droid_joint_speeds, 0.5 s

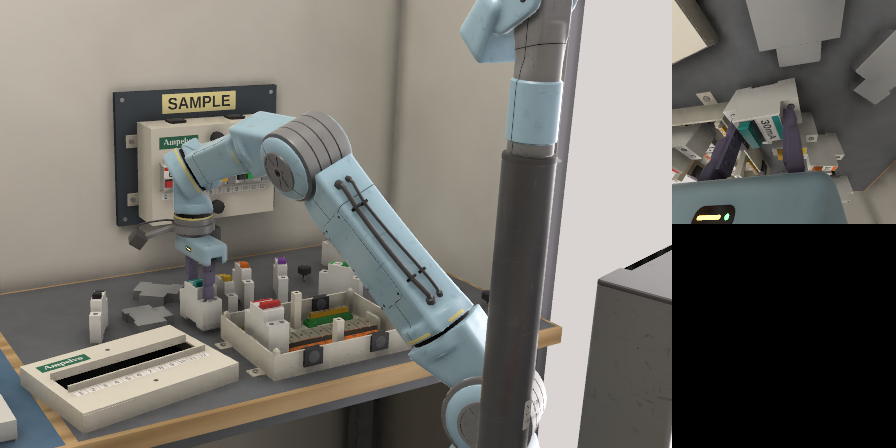R joints -19 40 -32 78 -2 81 65, 643 7 69, 0 0 -100, 98 -22 0, 44. Torso joints 393. Base. Camera -511 980 621, 63 -72 -28, -75 -66 4

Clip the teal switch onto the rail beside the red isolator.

[0.00, -0.18, -0.04, -0.24, -0.29, 0.49, -0.11, 0.52, 0.000, 0.000, 0.000, 0.000]
